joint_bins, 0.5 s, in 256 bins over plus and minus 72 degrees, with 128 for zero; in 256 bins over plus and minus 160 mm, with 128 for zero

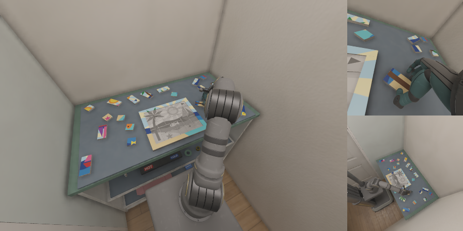R joints 37 30 -7 89 34 38 -24, 492 -293 34, 4 31 -95, 82 -56 -15, 31, tips 13 9 91, 13 69 92, 5 37 62. Torso joints 472. Base. Camera 11 125 583, 61 -28 -74, -41 -91 0

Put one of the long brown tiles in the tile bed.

130 131 130 130 131 123 124 100 128 128 128 128 128 128 128 128 128 128 128 128 128
